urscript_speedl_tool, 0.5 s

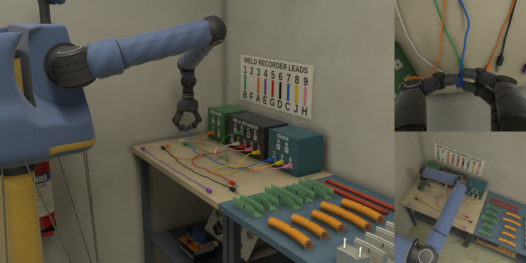R -66 646 2438, -6 97 21, -96 0 -29, 5, tips 0 -16 159, 15 10 159, -15 13 160. Base. Camera 739, 0 26 97, 100 2 0

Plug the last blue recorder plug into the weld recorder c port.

speedl(in_tool([0.170, -0.104, -0.113, 0.17, -0.01, 0.96]), a=5)
rq_move(255)
set_thumb([0.000, 0.000, 0.000])
set_index([0.000, 0.000, 0.000])
set_middle([0.000, 0.000, 0.000])
set_base([0.000, 0.000, 0.000])
